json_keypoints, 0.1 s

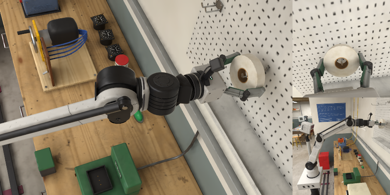R 916 -206 850, 100 0 -9, 0 -100 0, 102. Camera 405 -561 1484, 30 48 -82, 92 -38 11
{"arm": {"points": [796.1, -206.2, 860.5, 915.7, -145.4, 850.0, 915.6, -267.0, 849.7]}}

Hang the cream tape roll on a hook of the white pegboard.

{"arm": {"points": [811.4, -205.9, 847.3, 931.0, -150.0, 837.0, 930.9, -261.9, 836.7]}}
